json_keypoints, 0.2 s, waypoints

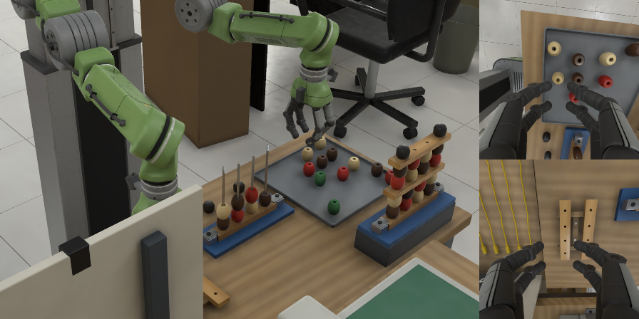R 554 -271 127, 0 0 -100, -1 100 0, 46, tips 18 -31 146, 18 31 147, -18 31 147, -18 -31 147. L 392 272 86, 0 -1 -100, 100 9 0, 22, tips 19 19 147, 18 -19 146, -18 -19 147, -18 19 146. Base. Camera 1361 -853 1019, -60 57 -57, 67 74 3
{"right": {"points": [553.6, -271.7, 247.4, 554.0, -303.9, 127.2, 553.3, -238.4, 127.5], "thumb": [18.4, -30.7, 146.3], "index": [18.4, 30.8, 146.5], "middle": [-18.4, 30.8, 146.5], "ring": [-18.4, -30.7, 146.5]}, "left": {"points": [392.5, 273.2, 205.6, 413.2, 274.1, 85.6, 371.0, 270.4, 85.7], "thumb": [18.6, 19.4, 146.8], "index": [18.4, -19.0, 146.4], "middle": [-18.4, -19.4, 146.6], "ring": [-18.4, 19.4, 146.5]}, "base": [0.0, 0.0, 0.000]}

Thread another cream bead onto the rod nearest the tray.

{"right": {"points": [553.9, -271.9, 247.2, 554.2, -304.2, 127.1, 553.5, -238.6, 127.3], "thumb": [18.4, -30.5, 146.3], "index": [18.4, 31.4, 147.2], "middle": [-18.4, 31.4, 147.2], "ring": [-18.4, -31.1, 147.2]}, "left": {"points": [388.9, 284.1, 180.1, 410.0, 286.3, 60.1, 367.8, 282.6, 60.1], "index": [18.4, -19.1, 146.4], "ring": [-18.4, 19.4, 146.4]}}
